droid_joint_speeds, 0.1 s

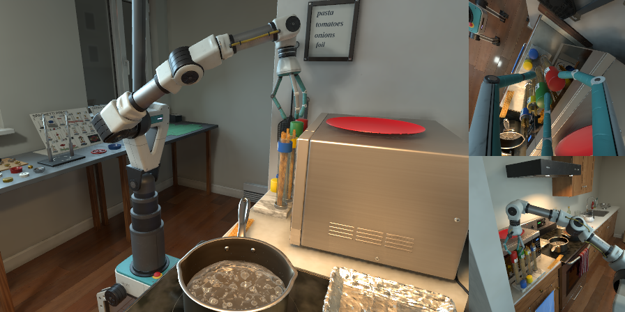R joints 133 -3 -117 33 -53 99 -147, 678 66 1219, 19 -1 -98, 98 -1 19, 54, tips 0 -33 199, 29 18 199, -28 18 199. Torso joints 278. Base. Camera 949 -994 1384, -41 86 -29, 90 44 2

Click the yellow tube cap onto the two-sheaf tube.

[-0.06, 0.54, 0.18, 1.23, -0.29, -0.46, 0.61, 0.69, 0.000, 0.000, 0.000, 0.000, 0.000, 0.000, 0.000, 0.000, 0.000, 0.005, 0.000, 0.000, 0.00]
